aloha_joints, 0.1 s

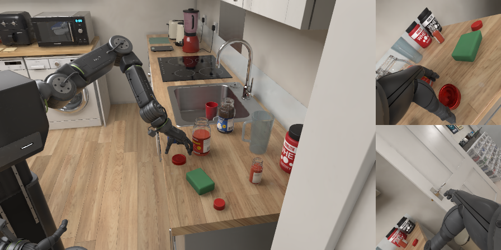R joints 24 48 -64 128 134 34 -3, 445 -17 141, 31 95 0, 95 -31 0, 81, tips 12 -31 89, 18 110 90, 3 111 91, -11 111 88, -26 106 69. L joints 37 108 -73 126 32 -44 92, 348 488 47, 0 0 -100, -82 -57 0, 81, tips 13 8 104, 20 -87 105, 5 -87 105, -8 -34 56, -18 -32 50. Torso joints 791. Camera 875 -180 680, -50 70 -51, 81 58 0
[0.641, 1.882, -1.276, 2.208, 0.556, -0.766, 1.611, 1.00, 0.013, 0.008, 0.104, 0.020, -0.087, 0.105, 0.005, -0.087, 0.105, -0.008, -0.034, 0.056, -0.018, -0.032, 0.050, 0.425, 0.836, -1.124, 2.231, 2.346, 0.594, -0.057, 1.00, 0.012, -0.031, 0.089, 0.018, 0.110, 0.090, 0.003, 0.111, 0.091, -0.011, 0.111, 0.088, -0.026, 0.106, 0.069, 0.791]

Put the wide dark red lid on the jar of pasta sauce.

[0.634, 1.823, -1.331, 2.167, 0.463, -0.758, 1.688, 1.00, 0.013, 0.008, 0.104, 0.020, -0.086, 0.105, 0.005, -0.087, 0.105, -0.008, -0.034, 0.056, -0.017, -0.032, 0.050, 0.425, 0.837, -1.124, 2.231, 2.345, 0.593, -0.057, 1.00, 0.012, -0.032, 0.089, 0.018, 0.110, 0.090, 0.003, 0.111, 0.090, -0.011, 0.111, 0.088, -0.026, 0.105, 0.070, 0.791]
